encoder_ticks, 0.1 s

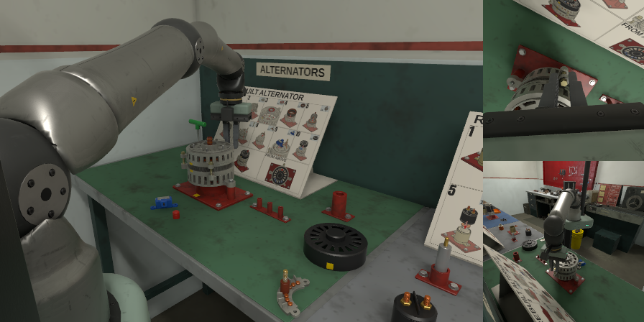R joints 33 69 3 35 -3 77 2, 657 -383 127, 0 0 -100, -55 -83 -1, 14. Torso joints 546. Base. Camera -272 -118 404, 90 -29 -32, -31 -95 -1
2421,2828,2082,2444,2019,2920,2074,14,546,0,0,2048

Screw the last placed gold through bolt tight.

2413,2828,2056,2443,2038,2921,2217,7,546,0,0,2048
